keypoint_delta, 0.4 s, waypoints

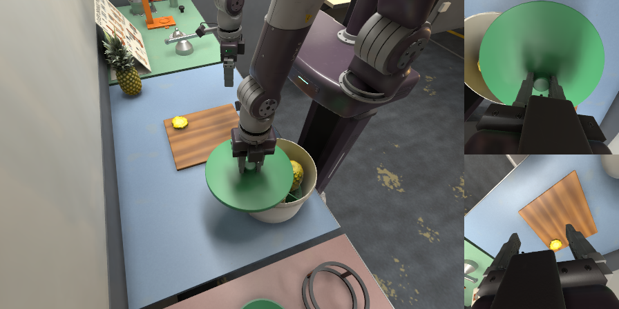R -7 468 692, 0 100 0, -5 0 -100, 92. L 46 503 342, -1 100 -1, -99 -1 -11, 32. Base. Camera 1496, 0 80 60, 100 0 0

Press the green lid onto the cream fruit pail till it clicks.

R500500500499500500499500500 L516500509533501503468499498 B500500500
